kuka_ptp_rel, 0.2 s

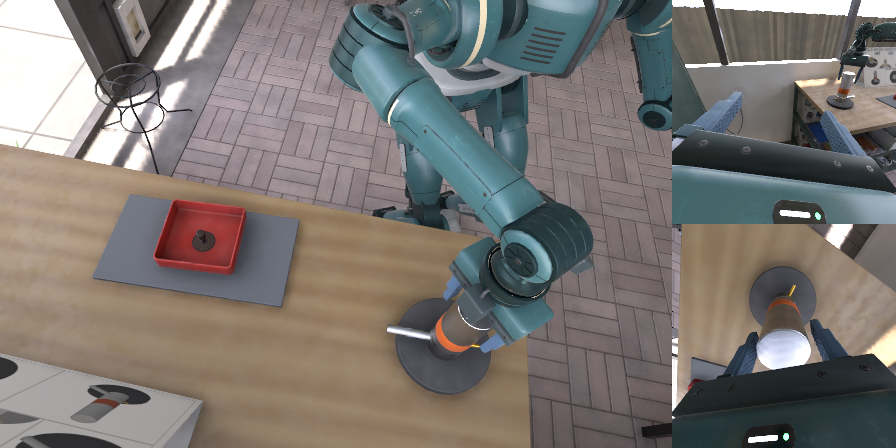R joints -55 131 53 72 -67 88 -86, 529 -396 949, 1 -1 -100, 98 19 1, 71. L joints 24 24 17 140 -109 78 -16, 423 183 1065, 72 -69 -7, -69 -69 -22, 110. Torso joints 267. Base. Camera 636 -658 1504, -46 21 -86, 32 95 6

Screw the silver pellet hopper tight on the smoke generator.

R: PTP_REL {A1 0.77, A2 0.40, A3 -1.53, A4 -0.17, A5 0.92, A6 -0.51, A7 -17.39}
L: PTP_REL {A1 0.09, A2 0.02, A3 -0.09, A4 0.05, A5 -0.08, A6 0.03, A7 0.11}
